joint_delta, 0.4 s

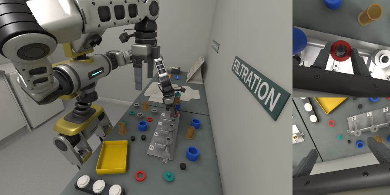R joints 136 28 -104 92 -50 98 -118, 391 -103 425, 0 0 -100, 0 100 0, 110. L joints 103 46 -123 110 -110 57 72, 481 209 112, 34 0 -94, 1 -100 0, 44. Torso joints 417. Base. Camera 534 -532 594, -27 84 -46, 95 31 1

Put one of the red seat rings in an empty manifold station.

L494499499498493496504494 B500500500
